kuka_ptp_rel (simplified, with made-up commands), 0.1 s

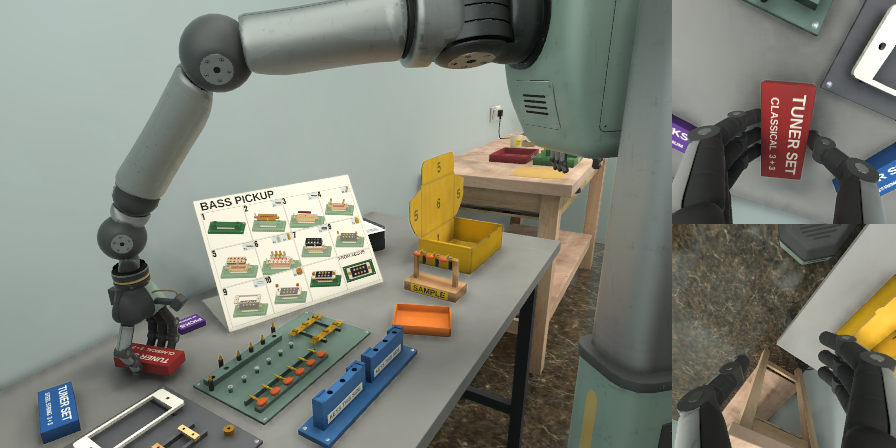R joints 110 48 -121 102 -72 10 57, 526 -302 256, 0 0 -100, 9 100 0, 79, tips 0 -49 145, 23 48 147, 0 48 147, -23 48 147. L joints 72 89 -135 61 -28 27 51, 205 774 35, 4 -2 -100, -89 46 -4, 46, tips 0 33 145, 23 -31 147, 0 -31 147, -23 -31 146. Torso joints 861. Base. Camera -596 543 516, 94 -15 -31, -17 -98 -4

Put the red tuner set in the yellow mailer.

R: GRIP(80.2)
L: PTP_REL {A1 1.99, A2 2.83, A3 3.71, A4 2.91, A5 -5.53, A6 -3.18, A7 -3.12}
L: GRIP(31.9)
